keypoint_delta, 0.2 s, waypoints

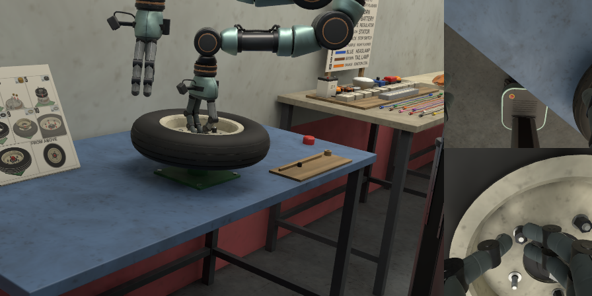R -22 382 1514, 1 100 0, -68 1 73, 10, tips 0 -14 145, 12 13 146, -12 13 147. L -139 213 1212, 0 100 0, -1 0 100, 126, tips 0 75 145, 12 -74 147, -12 -74 147. Base. Camera 528, 2 27 96, 100 -9 0

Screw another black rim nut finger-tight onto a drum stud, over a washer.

R501500501512501513487500490t500500500i500500500m500500500 L500500500 B500500500
